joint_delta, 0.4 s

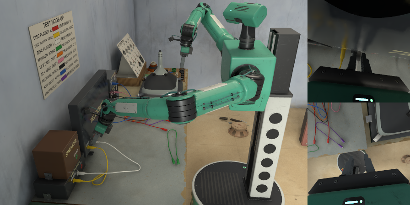R joints 139 52 -113 139 -66 79 -100, 374 -196 269, 14 0 -99, 0 -100 0, 30. L joints 96 46 -111 81 76 -51 43, 774 344 71, 49 0 -87, 0 -100 0, 14. Torso joints 532. Base. Camera 356 1402 809, 11 -89 -44, -99 -11 -2

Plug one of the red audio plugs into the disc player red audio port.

L506506501515498493506508 B500500500
